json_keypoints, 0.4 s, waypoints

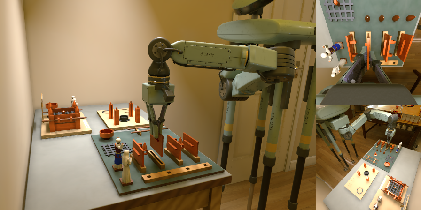R 697 188 115, 0 0 -100, -100 3 0, 4. Base. Camera 1008 834 383, -42 -87 -25, -90 43 3
{"arm": {"points": [696.6, 188.6, 235.3, 708.9, 188.0, 115.4, 685.0, 188.8, 115.3]}, "base": [0.0, 0.0, 0.000]}

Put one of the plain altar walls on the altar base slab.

{"arm": {"points": [699.5, 117.5, 262.1, 708.5, 111.8, 142.2, 691.2, 122.4, 142.1]}}
